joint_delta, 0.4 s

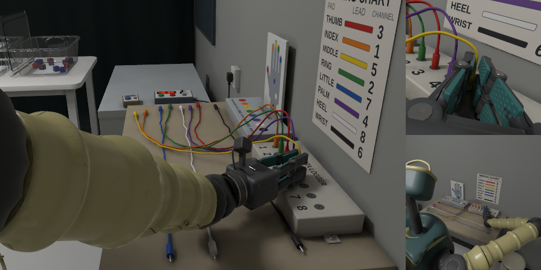R joints 100 25 54 107 -35 48 137, 831 130 870, 74 67 0, 67 -74 -1, 10. Torso joints 526. Base. Camera 718 -573 1219, -9 92 -38, 100 10 0

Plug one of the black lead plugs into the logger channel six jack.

R500500500500500499500513
